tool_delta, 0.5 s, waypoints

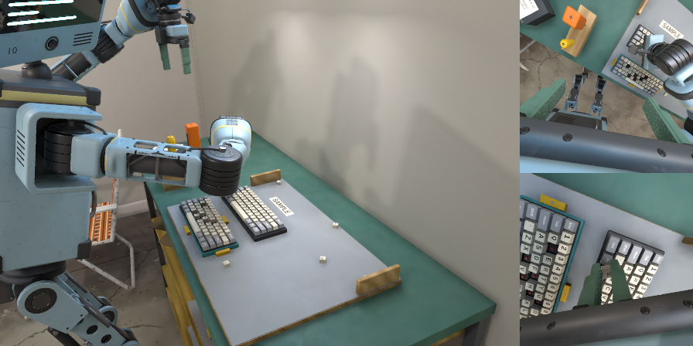R -133 575 1129, -12 99 8, 53 0 85, 14. L -263 200 1197, 0 100 0, 66 0 -75, 110. Base. Camera 1516, -2 43 90, 100 5 0

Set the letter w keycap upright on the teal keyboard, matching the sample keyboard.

R540419514516500400495 L500500500 B500500500
